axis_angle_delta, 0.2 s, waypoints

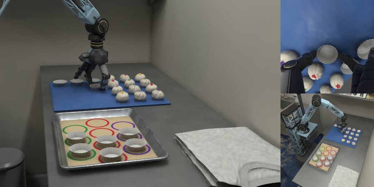R 631 275 38, -1 2 -100, -50 87 2, 66, tips 0 -46 176, 30 124 158, 0 43 178, -30 121 160. Base. Camera 367 -1397 523, 26 92 -30, 96 -27 3

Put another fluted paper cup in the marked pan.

position: 0.0 0.0 1.2; gripper: 6.2; thumb: 0.0 0.1 0.0; index: 0.0 -0.2 0.1; middle: 0.0 -0.2 -0.1; ring: 0.0 0.1 -0.1
base: 0.0 0.0 0.0
